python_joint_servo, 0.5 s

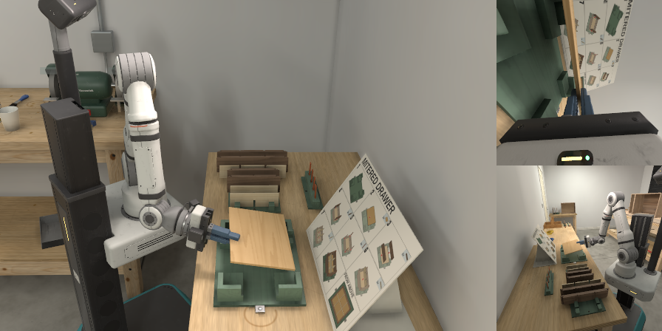R joints 110 20 144 119 72 -80, 86 -464 945, 60 -78 -18, 16 -10 98, 6. Torso joints 400. Camera -509 -1266 1717, 55 68 -48, 78 -62 1
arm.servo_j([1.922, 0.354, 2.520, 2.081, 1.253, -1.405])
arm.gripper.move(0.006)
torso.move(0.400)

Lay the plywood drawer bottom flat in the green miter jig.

arm.servo_j([1.932, 0.422, 2.523, 2.126, 1.298, -1.465])
arm.gripper.move(0.000)
